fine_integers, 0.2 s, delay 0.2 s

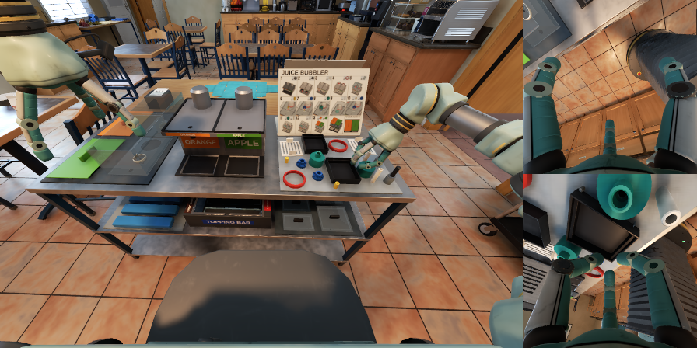R 562 -337 96, 1 41 -91, -100 3 0, 24, tips 0 -20 146, 18 10 147, -17 10 146. L 403 320 320, 0 0 -100, 0 -100 0, 142, tips 0 82 147, 71 -41 147, -71 -41 147. Base. Camera 106 0 505, 69 0 -72, 0 -100 0
56154,-33744,9604,-19530,20176,4180,2388,0,-1972,14632,1756,1017,14681,-1727,970,14604,40296,32043,32037,-31409,-10,29,14210,0,8200,14657,7109,-4105,14653,-7108,-4105,14653,0,0,0

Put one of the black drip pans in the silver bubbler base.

54468,-34147,9186,-19677,20151,4128,2381,0,-1974,14630,1730,989,14617,-1752,998,14618,40282,32037,32066,-31406,-4,16,14210,0,8202,14656,7110,-4105,14652,-7110,-4105,14652,0,0,0
